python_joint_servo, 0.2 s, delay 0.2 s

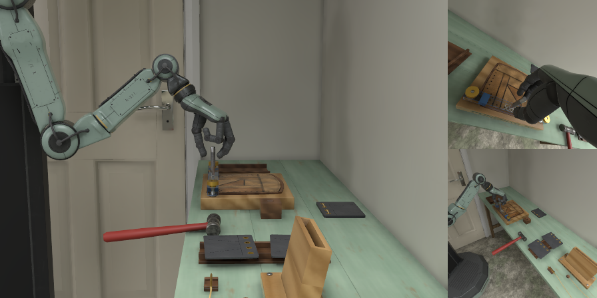R joints -63 9 121 -13 -95 17, 340 441 944, 0 0 -100, 76 65 0, 30, tips 19 32 149, 31 81 150, 8 81 150, -13 48 80. Torso joints 664. Base. Camera 1588 -480 1210, -78 60 -16, 61 79 0
arm.servo_j([-1.093, 0.164, 2.106, -0.228, -1.656, 0.290])
arm.gripper.move(0.030)
arm.move_thumb(0.019, 0.032, 0.149)
arm.move_index(0.031, 0.081, 0.150)
arm.move_middle(0.008, 0.081, 0.150)
arm.move_ring(-0.013, 0.048, 0.080)
torso.move(0.664)
base.move(0.000, 0.000, 0.000)

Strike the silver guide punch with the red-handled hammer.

arm.servo_j([-0.950, 0.217, 2.140, -0.172, -1.789, 0.342])
arm.move_index(0.031, 0.080, 0.150)
arm.move_middle(0.008, 0.082, 0.150)
